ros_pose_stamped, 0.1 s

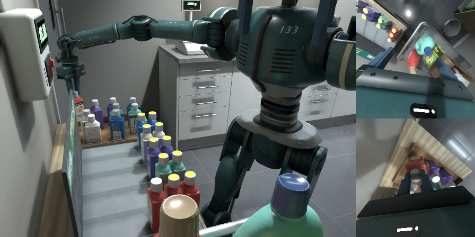R 429 -677 139, 0 0 -100, -93 -37 0, 26. L 438 198 479, 0 0 -100, 0 100 0, 110. Base. Camera 834 409 529, -61 -67 -42, -74 67 1
right_pose: {position: {x: 0.4286, y: -0.6773, z: 0.1387}, orientation: {x: -0.829, y: 0.560, z: -0.001, w: 0.001}}
right_gripper: {position: 0.0257}
left_pose: {position: {x: 0.4382, y: 0.1984, z: 0.4792}, orientation: {x: 0.000, y: 1.000, z: 0.000, w: 0.000}}
left_gripper: {position: 0.1100}
base: {forward: 0.0000, left: 0.0000, turn_left: 0.000}

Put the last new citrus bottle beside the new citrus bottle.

right_pose: {position: {x: 0.4264, y: -0.6753, z: 0.1607}, orientation: {x: -0.833, y: 0.553, z: -0.001, w: 0.001}}
right_gripper: {position: 0.0169}
left_pose: {position: {x: 0.4377, y: 0.1989, z: 0.4794}, orientation: {x: 0.000, y: 1.000, z: 0.000, w: 0.001}}
base: {forward: 0.0000, left: -0.0001, turn_left: 0.000}
